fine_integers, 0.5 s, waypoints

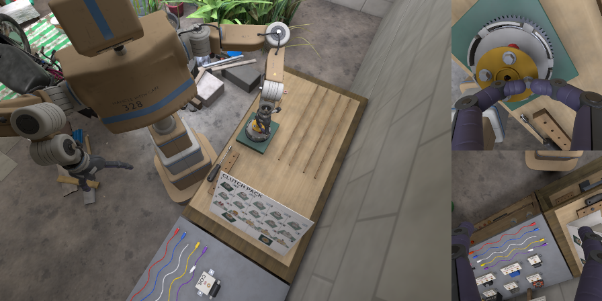R 340 -227 1274, 0 0 -100, 0 100 0, 126, tips 0 -74 146, 0 74 147. L 314 423 956, 0 0 -100, 100 -5 0, 4, tips 0 12 130, 0 -8 131. Base. Camera 715 34 1961, -35 16 -92, 49 87 -4
33967,-22729,127377,-10,-31401,8,12610,0,-7440,14611,0,7365,14673,31355,42325,95633,22788,21625,-108,408,0,1221,13021,0,-847,13114,0,0,0

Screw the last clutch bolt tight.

33992,-22731,127390,-12,-31400,2,12610,0,-7436,14613,0,7361,14675,31653,42236,95565,30966,5058,-55,0,0,269,12489,0,788,12082,4,-7,-2
